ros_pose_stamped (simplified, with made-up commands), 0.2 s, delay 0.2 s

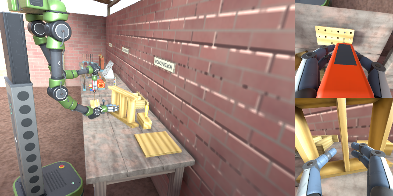R 548 -156 133, 99 -13 0, -13 -99 0, 36, tips 0 -27 145, 12 26 146, -12 26 147. L 577 289 181, 0 0 -100, 39 92 0, 35, tips 0 26 144, 12 -26 146, -12 -26 146. Base. Camera -316 -1448 745, 66 69 -31, 74 -67 8
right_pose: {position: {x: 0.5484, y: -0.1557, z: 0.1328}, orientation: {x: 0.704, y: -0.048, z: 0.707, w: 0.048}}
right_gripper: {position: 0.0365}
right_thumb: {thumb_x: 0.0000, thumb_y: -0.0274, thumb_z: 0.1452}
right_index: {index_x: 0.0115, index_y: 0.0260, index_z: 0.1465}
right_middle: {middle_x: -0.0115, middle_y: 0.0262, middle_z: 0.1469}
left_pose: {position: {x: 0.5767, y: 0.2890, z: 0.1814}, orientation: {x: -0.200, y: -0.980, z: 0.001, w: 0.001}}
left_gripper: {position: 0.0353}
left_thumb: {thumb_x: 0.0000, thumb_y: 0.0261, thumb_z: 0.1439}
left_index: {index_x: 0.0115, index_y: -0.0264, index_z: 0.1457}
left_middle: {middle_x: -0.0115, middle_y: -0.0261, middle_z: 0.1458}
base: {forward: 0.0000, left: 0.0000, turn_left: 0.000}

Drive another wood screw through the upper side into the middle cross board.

right_pose: {position: {x: 0.5479, y: -0.1560, z: 0.1330}, orientation: {x: 0.704, y: -0.048, z: 0.707, w: 0.047}}
right_thumb: {thumb_x: 0.0000, thumb_y: -0.0275, thumb_z: 0.1451}
right_index: {index_x: 0.0115, index_y: 0.0261, index_z: 0.1462}
right_middle: {middle_x: -0.0115, middle_y: 0.0264, middle_z: 0.1469}
left_pose: {position: {x: 0.5762, y: 0.2890, z: 0.1723}, orientation: {x: -0.199, y: -0.980, z: 0.000, w: 0.000}}
left_gripper: {position: 0.0205}
left_thumb: {thumb_x: 0.0000, thumb_y: -0.0060, thumb_z: 0.1297}
left_index: {index_x: 0.0115, index_y: 0.0003, index_z: 0.1365}
left_middle: {middle_x: -0.0115, middle_y: 0.0004, middle_z: 0.1366}
